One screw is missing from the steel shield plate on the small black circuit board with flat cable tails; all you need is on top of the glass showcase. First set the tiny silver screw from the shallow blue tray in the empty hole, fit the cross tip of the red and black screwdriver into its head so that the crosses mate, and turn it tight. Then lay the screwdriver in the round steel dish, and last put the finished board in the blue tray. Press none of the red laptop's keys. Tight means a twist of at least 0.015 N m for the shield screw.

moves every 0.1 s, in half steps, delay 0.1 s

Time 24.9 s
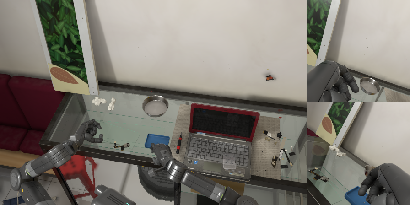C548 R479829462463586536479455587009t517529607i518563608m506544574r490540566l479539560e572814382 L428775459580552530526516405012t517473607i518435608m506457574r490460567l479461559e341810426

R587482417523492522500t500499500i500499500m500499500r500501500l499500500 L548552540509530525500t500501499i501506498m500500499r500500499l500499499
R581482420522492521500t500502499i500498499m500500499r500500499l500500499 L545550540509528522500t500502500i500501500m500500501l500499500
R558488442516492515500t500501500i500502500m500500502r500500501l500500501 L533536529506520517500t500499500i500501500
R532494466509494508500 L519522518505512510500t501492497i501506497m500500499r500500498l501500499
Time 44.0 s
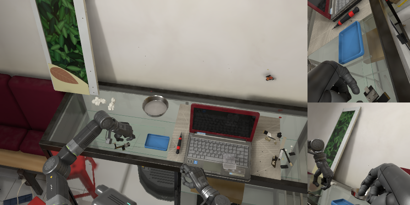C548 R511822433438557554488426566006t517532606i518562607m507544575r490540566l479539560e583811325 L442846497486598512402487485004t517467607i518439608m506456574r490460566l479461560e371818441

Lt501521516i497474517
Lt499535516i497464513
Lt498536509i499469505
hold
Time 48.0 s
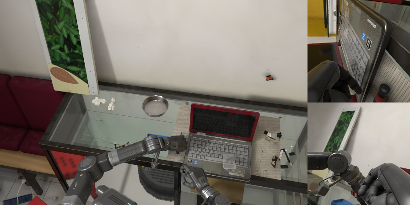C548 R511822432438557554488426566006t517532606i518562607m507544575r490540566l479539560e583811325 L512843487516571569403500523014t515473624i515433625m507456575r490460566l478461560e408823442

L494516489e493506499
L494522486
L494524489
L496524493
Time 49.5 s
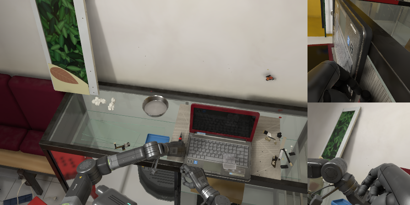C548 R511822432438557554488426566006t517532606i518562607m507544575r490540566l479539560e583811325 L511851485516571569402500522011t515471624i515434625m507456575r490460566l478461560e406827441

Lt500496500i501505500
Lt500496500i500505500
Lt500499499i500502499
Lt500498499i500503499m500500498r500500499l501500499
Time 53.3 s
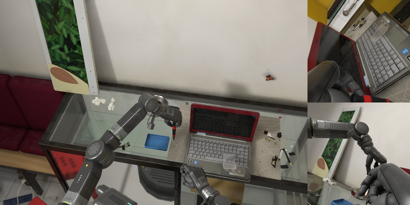C548 R510822433438557553488426566006t517532606i518562607m507544575r490540566l479539560e583811325 L505813494506597522401504511003t515467624i516441625m507456569r490459562l479461556e423789440

L438494493501446501500t501493498m500500497l500499498e404496523
R496498499 L435492494501442501500t501492498i502508497r499499498l500499498e417484512
R490500505 L442492495501446501500t501490498i502509497m500499498r499499498l500499498
R483504512 L449494496501452501500t501489497i502510496m500499498l500499498
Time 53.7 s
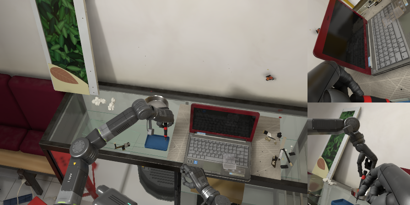C548 R510822432438557553488426566006t517532606i518562607m507544575r490540566l479539560e583811325 L494813493497597524403503476003t515467624i516441625m507456566r490459559l478459553e405789445

R478508518 L455496499501458501500t501487496i501511496m500499498r500499498
R471510522 L455494499501460501500t501486495i501513495
R464512527 L453494497500458503500m500500499r500499499
R458514530 L452496496500456503500t502489496i502511496r500499499l500500499
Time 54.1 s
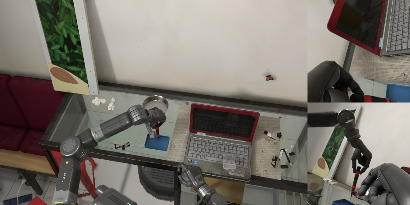C548 R508823435438557554488426566006t517532606i518562607m507544575r490540566l479539560e583815331 L485812493489597524413503450003t515466624i516441625m507455564r490458557l478459552e397785445

R454516534 L450496497503450503500t502487496i502513496
R449518537 L446498499503444503500t502489496i502511496e491476495
R447518538 L446500499501442501500t501487496i502513496e497476494
R447518538 L448500500499442501500t501488496i502511496
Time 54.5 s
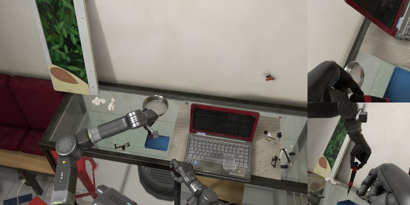C548 R498827443438557553488426566006t517532606i518562607m507544575r490540566l479539560e582823343 L474812493480596519438502421003t515466624i516441625m507455563r490457556l478458551e393782444

R449518540 L452502499499442501500t502487496i502513496e508480494
R447518538 L455504499500442500500e513482495
R447518538 L455504499500442500500e517486497
R447520538 L453504500500442500500i502513495
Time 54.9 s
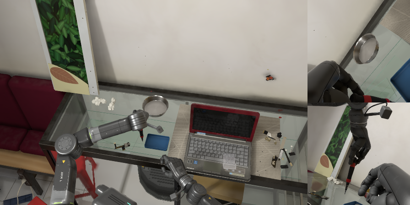C548 R488831452438557553488426566006t517532606i518562607m507544575r490540566l479539560e577832357 L464813493474596509475502403003t515466624i516441625m507455563r490457556l478458551e394778443

R449518540 L453506500499442501500
R449518540 L453508500499442501500e518496498
R449520540500500500500 L453506500499442501500e521484495
R449520537 L453504500501442501500e520472491
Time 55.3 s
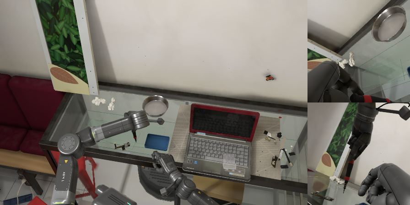C548 R477836460438557553488426566006t517532606i518562607m507544575r490540566l479539560e569840368 L454815493472596497516501401003t515466624i516442625m507455563r490457556l478458551e397777443

R449518537 L458506498501442501500e522470488
R450518538 L460506498500444500500e525472488
R453516535 L467508500500448500500e529480489
R458514530 L475508501500454500500e531486491
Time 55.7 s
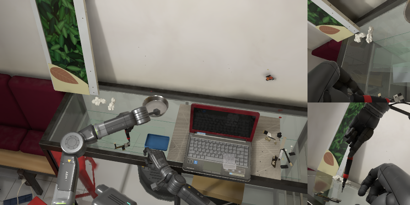C548 R467840468438557553488426566006t517532606i518562607m507544575r490540566l479539560e560845378 L446816493476596486555502416003t515466624i516442625m507455563r490457556l478458551e401772441

R468510522 L484508499500464500500t501490497i502510497e528494493
R478508515 L491504497500476500500t500494498i501505498e523498496
Re486510506 L497502497500488500500t500495499m500500501r500500501l501500501
hold
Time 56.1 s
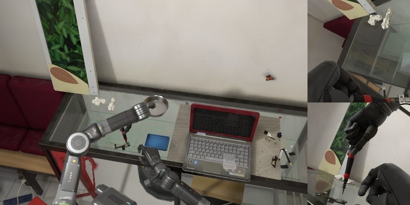C548 R461843474438557553488426566006t517532606i518562607m507544575r490540566l479539560e553849383 L443818493480596481574502432003t515466624i516441625m507455563r490457556l478458551e406770439

Lm500501502r500501502
Ll500500501
R499498499
L499502501499500501500
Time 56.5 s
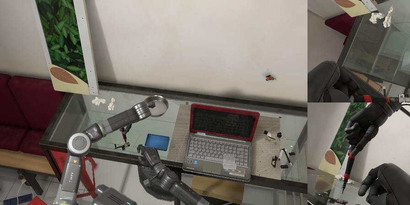C548 R460843474438557553488426566006t517532606i518562607m507544575r490540566l479539560e552849383 L443818493481596480576502435004t515467624i516441625m507456564r490458557l478458552e407770439

L500510503496500504500
L500514503494500503500
L499516501
L497510500
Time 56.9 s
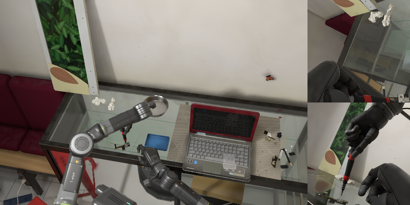C548 R460843474438557553488426566006t517532606i518562607m507544575r490540566l479539560e552849383 L443820494479595478576502435004t515467624i516441625m507456565r490458558l478459552e409772440

L499504499
hold
hold
L498498496
L498498493
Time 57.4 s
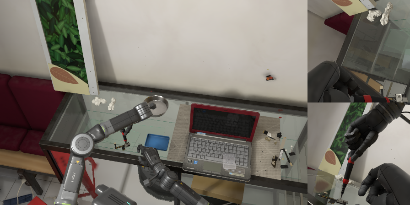C548 R460843474438557553488426566006t517532606i518562607m507544575r490540566l479539560e552849383 L443822494479595477576501435004t515467624i516441625m507456565r490458558l478459552e409773440

hold
L498500496
hold
hold
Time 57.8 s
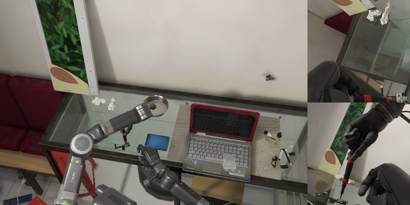C548 R460843474438557553488426566006t517532606i518562607m507544575r490540566l479539560e552849383 L443822493479595477576501435004t515467624i516441625m507456565r490458558l478459552e409773440

hold
hold
Lt501493498i500505499
L497502497
L497504497
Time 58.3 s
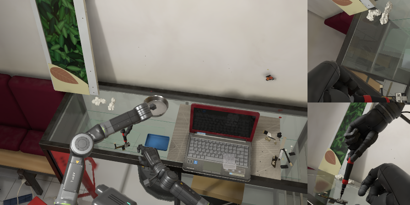C548 R460843474438557553488426566006t517532606i518562607m507544575r490540566l479539560e552849383 L443823493479595477576501435004t515467624i516441625m507456565r490458558l478459552e409773440

hold
L499500499
hold
hold
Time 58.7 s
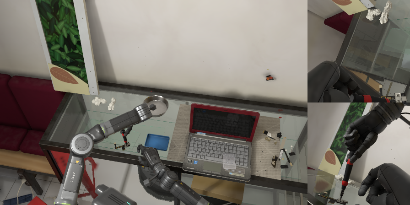C548 R460843474438557553488426566006t517532606i518562607m507544575r490540566l479539560e552849383 L443823493479595477576501435003t515466624i516440626m507456565r490458558l478459552e408773440

L498498496
hold
hold
L499494499
L499490499
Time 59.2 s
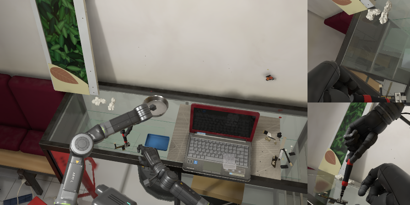C548 R460843474438557553488426566006t517532606i518562607m507544575r490540566l479539560e552849383 L443824493479595477576501435003t515466624i516440626m507456565r490458558l478459552e408773440

L496490502
L492494503
hold
L496500499
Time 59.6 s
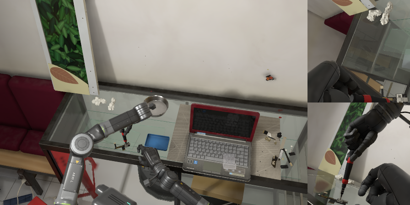C548 R460843474438557553488426566006t517532606i518562607m507544575r490540566l479539560e552849383 L442822494479595477576501435003t515466624i516440626m507456565r490458558l478459552e408773440

hold
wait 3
L499498499
L499500499t500495499i501507498
L499502499
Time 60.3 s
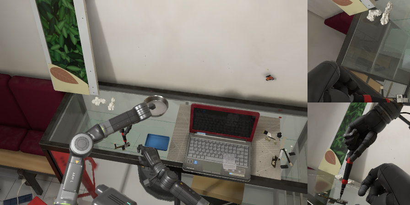C548 R460843474438557553488426566006t517532606i518562607m507544575r490540566l479539560e552849383 L442823494479595477576501435003t515466624i516440626m507456565r490458558l478459552e408773440

hold
hold
L500502497
L500504497
L499504499t501494498
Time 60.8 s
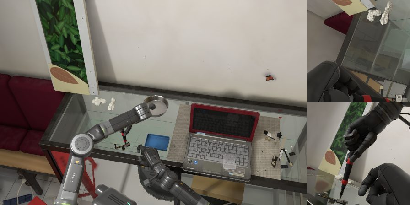C548 R460843474438557553488426566006t517532606i518562607m507544575r490540566l479539560e552849383 L442823494479595477576501435003t515466624i516441625m507456565r490458558l478459552e408773440

L499504499499504501500t501492498i501508498m500499499r500500499
L499504499499518501500t501491497i501510497r500499499l501500499
L500504497500534500500t502490497i502511496
L498502496500552500500t502489496i502513495m500500499r500499499l500500499
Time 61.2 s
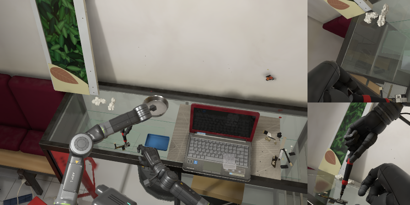C548 R460843474438557553488426566006t517532606i518562607m507544575r490540566l479539560e552849383 L443823494477595478573501431003t515466624i516440626m507455564r490458557l478459552e408773440

L500500494499566499500t502487496i503514495e436476498
L501502496499572499500
L501502496500572500500i502513496
L501502496500574500500
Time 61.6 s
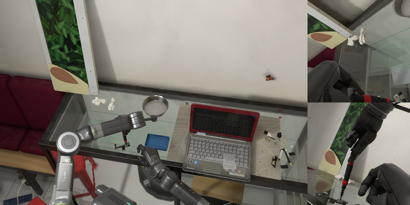C548 R460843474438557553488426566006t517532606i518562607m507544575r490540566l479539560e552849383 L443824494470595491533501406003t515466624i517441625m507455563r490457556l478459551e396769440

L500500494499572499500e425496492
L498500496499572499500
L498502496499572499500
L500502494500574497500e426514488
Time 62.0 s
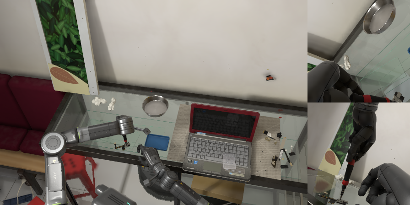C548 R460843474438557553488426566006t517532606i518562607m507544575r490540566l479539560e552849383 L443823495469595506483500401002t515465624i516441625m507455563r490457556l478459551e382768439

L498502493501572499500
L498502493500572500500
L497502494499574499500
L497502494499574499500
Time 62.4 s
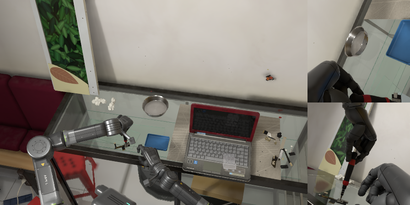C548 R460843474438557553488426566006t517532606i518562607m507544575r490540566l479539560e552849383 L444823494476595520437500422002t515465624i516441625m507455563r490457556l478459551e368772436

L497502494500572500500
L497502494500572500500e466534495
L496502496499572499500
L496502496499572499500
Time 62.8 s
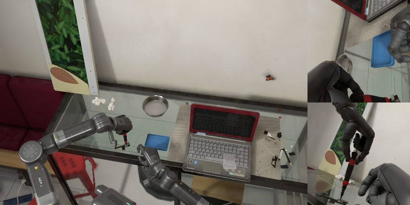C548 R460843474438557553488426566006t517532606i518562607m507544575r490540566l479539560e552849383 L444824494487595528410500457002t515465624i516441625m507455563r490457556l478459551e359778435

L497502497499572499500
L497502497500572500500
L497502497500572500500e525530518
L496502496499574501500
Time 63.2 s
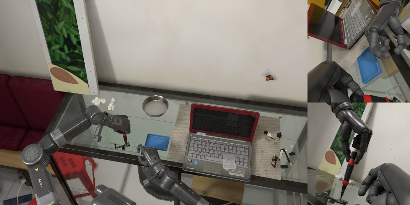C548 R460843474438557553488426566006t517532606i518562607m507544575r490540566l479539560e552849383 L444823494502595531400501506002t516465624i516441625m507455563r490457556l478459551e358787437

L496502496497574500500
L497502497499574499500
L497502497500574500500
L497502497499572501500e586498523
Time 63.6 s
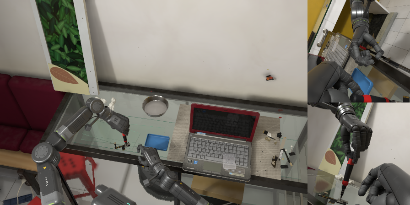C548 R460843474438557553488426566006t517532606i518562607m507544575r490540566l479539560e552849383 L444823493519595524419501559002t516465624i516441625m507455563r490457556l478459551e367791441

L497502497499570501500
L499502499500558503500t500488496i502514495r500500499
L499502499500544503500
L499502499499524501500
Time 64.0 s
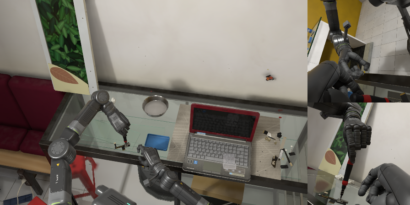C548 R460843474438557553488426566006t517532606i518562607m507544575r490540566l479539560e552850384 L444823493527595514452501588002t515466624i516441625m507455563r490457556l478459551e383791445

L498502496500510500500
hold
hold
hold
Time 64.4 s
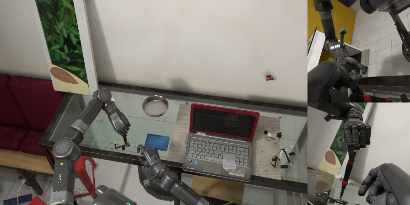C548 R460843474438557553488426566006t517532606i518562607m507544575r490540566l479539560e552850384 L444823493529595512459501591002t515466624i516441625m507455563r490457556l478459551e388790445

L499494499
L499488499
L500488497t500490497i502512496
L500492497500496500500t500494499i501508498
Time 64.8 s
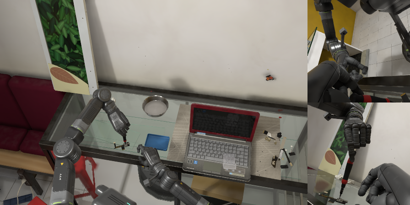C548 R460843474438557553488426566006t517532606i518562607m507544575r490540566l479539560e552850384 L443823493528595511459501591003t515466624i516441625m507455563r490457556l478459551e389790445

L501496496500478500500t500496499i501506498r500500501
L501496496500456500500m499500501l501500501
L500496494500434500500t500493498
L500496497500418500500t500492498i501508498e399500476
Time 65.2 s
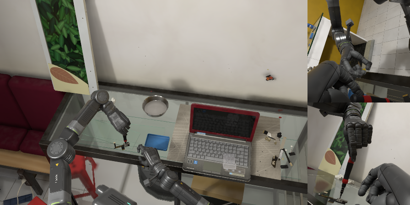C548 R460843474438557553488426566006t517532606i518562607m507544575r490540566l479539560e553850384 L444822493526595516446501584004t515467624i516441625m507455563r490457556l478459551e382791445

L503496497501410499500t501490497i502509497
L506496497501410499500t501489497i502511496m500500499r499500499l500500499
L506496497501410499500t501488496i502512495e435476469
L506496500501408499500t502486496i502513495
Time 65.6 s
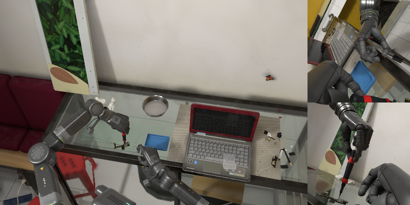C548 R460843474438557553488426566006t517532606i518562607m507544575r490540566l479539560e553850384 L444822493509595528405500532003t514466624i516442625m506455563r490457557l478459551e364790440

L506496500501408499500e475448477
L506498500501410499500
L503496500501414499500
L503496500501414499500
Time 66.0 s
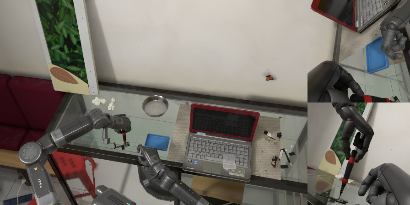C548 R460843474438557553488426566006t517532606i518562607m507544575r490540566l479539560e552850384 L444822494491595529405500469003t515466624i517442625m506455563r489457556l478459551e358780435

L503496500500412500500
L504496501501410501500e562452507
L503496503501406501500
L500496503501406501500
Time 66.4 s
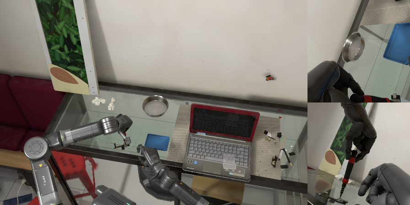C548 R460843474438557553488426566006t517532606i518562607m507544575r490540566l479539560e552850384 L443822494476595518440500420003t515466624i517442625m506455563r489457556l478459551e366771435

L499496501501406501500e591474511
L499498501501408501500
L499498501501408501500
L497498500499408501500e598506510
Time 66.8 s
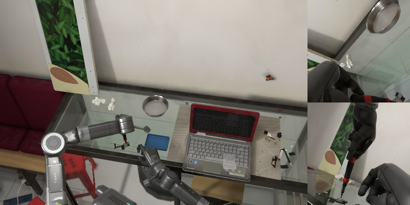C548 R460843474438557553488426566006t517532606i518562607m507544575r490540566l479539560e553850384 L443822495469595501501501400003t515466624i517442625m506455563r489457556l478459551e383766437

L496498499499408501500
L497498497499410501500
L496500496500424500500
L496498496500442500500t503486496i501512496e561522502
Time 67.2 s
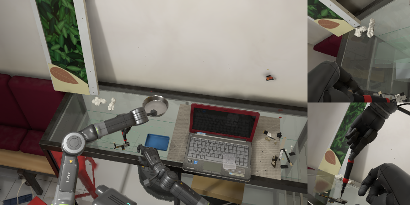C548 R460843474438557553488426566006t517532606i518562607m507544575r490540566l479539560e552850384 L442822494473595484554501416003t515466624i517442625m506455563r489457556l478459551e401768439

L496500496500466500500t503490497i501508497
Lt502495499i500505499
L497500497t501495498m500500501r500500501l500500501
Ll501500501
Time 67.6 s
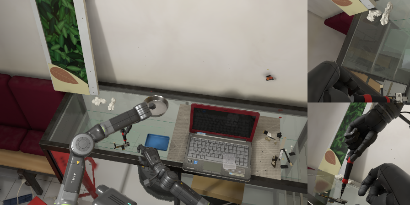C548 R460843474438557553488426566006t517532606i518562607m507544575r490540566l479539560e552850384 L442822494479595477576501435003t516466624i516440625m506455563r489457556l478459551e409771439

Li501506498m500500502
hold
hold
L496500499
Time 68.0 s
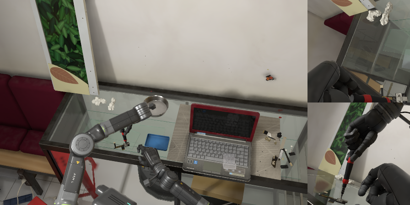C548 R460843474438557553488426566006t517532606i518562607m507544575r490540566l479539560e552850384 L442822494479595477575501434003t516466624i516441625m506455565r490457557l478459552e409772439

L493502499
L493504499
L496504499
hold
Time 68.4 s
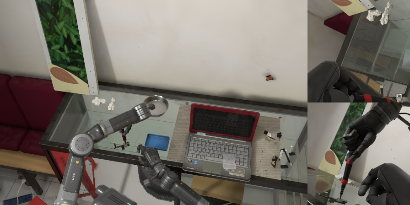C548 R460843474438557553488426566006t517532606i518562607m507544575r490540566l479539560e552850384 L442823494479595477575501434003t516466624i516441625m506455565r490457557l479459552e408772439

Lt500494499i501507498r500501501l500500501
Lt500493498i501508497r500501500
Lt500491498i501510497m500500499r500500499l500500499
Lt501490497i502511496
L497498497t501488496i502513496m500500498
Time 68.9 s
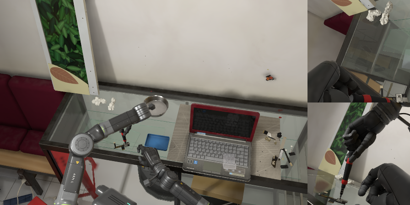C548 R460843474438557553488426566006t517532606i518562607m507544575r490540566l479539560e552850384 L442823494479595477575501434003t515466624i516441625m506455565r490458557l478459552e408772440

Lt501487496r500499499
L497496497
Lt500492498i501509497
L497498497t500495499i501506498
L497502497m500500501r500500501l501500501
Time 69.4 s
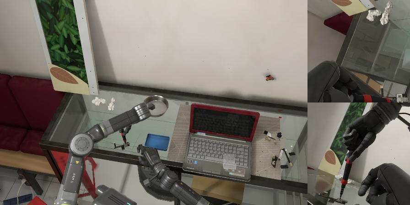C548 R460843474438557553488426566006t517532606i518562607m507544575r490540566l479539560e552850384 L442823494479595477575501434003t515466624i516441625m506455563r490457556l478459551e408772440

L498504496i501505498r500501501
Lm500500502
Lt501493498i501507498m500500501
Lt501492498i501509498
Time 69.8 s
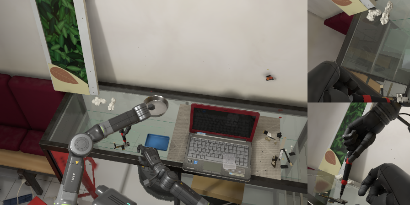C548 R460843474438557553488426566006t517532606i518562607m507544575r490540566l479539560e552850384 L441823494479595477575501434003t515466624i516441625m506455564r490458557l479459552e408772440

Lt501490497i501510497m500500499r500499499l500500499
Lt501488497i502513496
L499500499t502487496i503514495
Lm500499499
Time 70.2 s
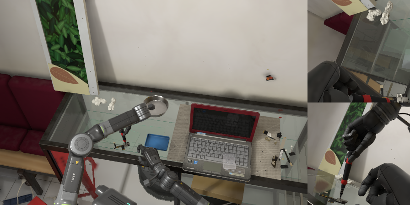C548 R460843474438557553488426566006t517532606i518562607m507544575r490540566l479539560e552850384 L441823494479595477576501434003t515466624i516441625m506455564r490457557l478459551e408772440

L497498497
L497500497
L497504497
L497506497t501492497i500509497r500500499
